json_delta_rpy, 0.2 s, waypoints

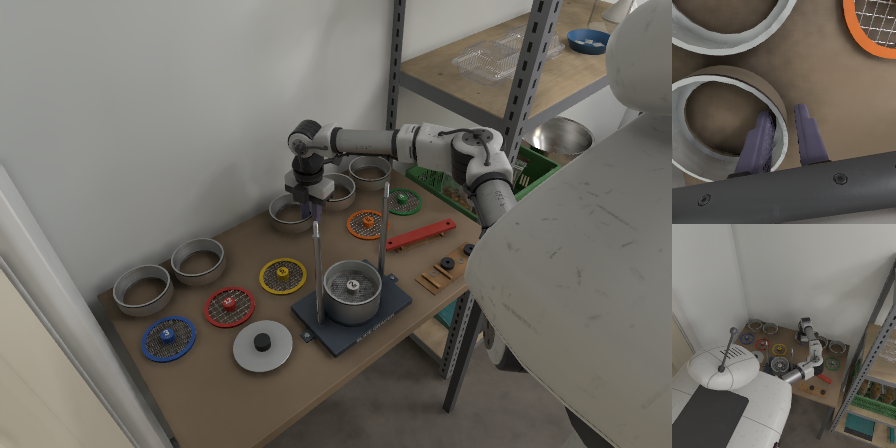R 842 -81 32, 0 1 -100, -95 -32 0, 22. Base. Camera 120 394 809, 58 -44 -68, -62 -79 -2

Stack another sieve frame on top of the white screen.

{"arm": {"position": {"x": 0.1, "y": 0.1, "z": 3.6}, "grip": 0.00}, "base": {"forward": -0.3, "left": 0.0, "turn_left": 0.0}}
